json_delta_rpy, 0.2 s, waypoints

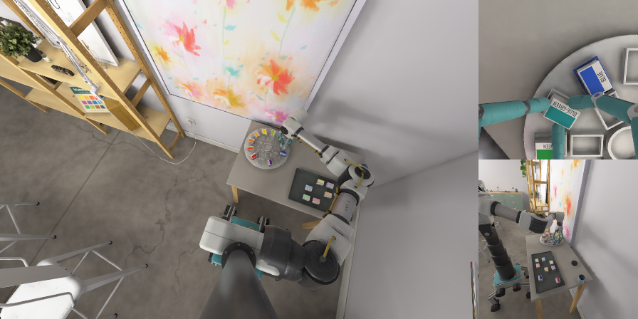R 619 -92 39, 0 0 -100, -41 91 0, 25, tips 0 -17 198, 16 9 199, -18 10 199. Base. Camera 38 11 1128, 34 12 -93, 31 -95 0

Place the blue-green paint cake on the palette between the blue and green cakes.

{"arm": {"position": {"x": -0.2, "y": -0.2, "z": -4.3}, "grip": 0.06, "thumb": {"thumb_x": 0.0, "thumb_y": 7.0, "thumb_z": -2.0}, "index": {"index_x": -13.6, "index_y": -6.4, "index_z": -4.0}, "middle": {"middle_x": 14.0, "middle_y": -5.3, "middle_z": -4.1}}}
